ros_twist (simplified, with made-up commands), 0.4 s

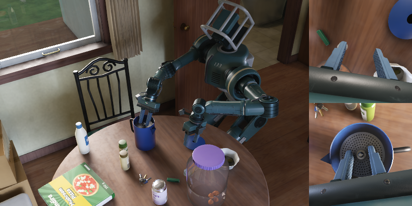R 592 157 154, 42 30 -86, 59 -81 0, 31. L 420 364 132, 20 0 -98, -94 -28 -20, 55. Base. Camera 956 1509 1317, -24 -76 -60, -94 34 -5

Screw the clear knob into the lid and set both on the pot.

right_twist: {linear: {x: 0.000, y: 0.000, z: 0.000}, angular: {x: 0.00, y: 0.00, z: 0.00}}
right_gripper: {position: 0.031}
left_twist: {linear: {x: 0.003, y: 0.014, z: 0.005}, angular: {x: 0.12, y: 0.06, z: -0.13}}
left_gripper: {position: 0.055}
cmd_vel: {linear: {x: 0.000, y: 0.000}, angular: {z: 0.000}}
